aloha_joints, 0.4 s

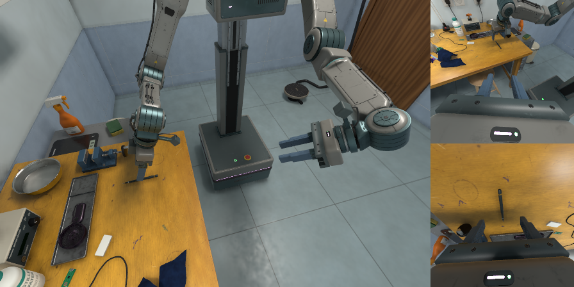R joints 12 29 94 5 -104 -94, 520 -523 76, 1 -40 -91, 100 0 1, 79. L joints 58 -16 31 50 -101 -100, 691 -116 221, -38 -76 -52, -88 47 -5, 40. Torso joints 789. Camera 967 -362 625, -65 15 -75, 26 97 -3
[1.020, -0.271, 0.541, 0.874, -1.769, -1.750, 0.36, 0.205, 0.507, 1.636, 0.083, -1.812, -1.644, 0.72, 0.789]

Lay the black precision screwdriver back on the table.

[1.018, -0.271, 0.546, 0.873, -1.771, -1.747, 0.36, 0.238, 0.520, 1.723, 0.099, -1.932, -1.648, 0.72, 0.789]
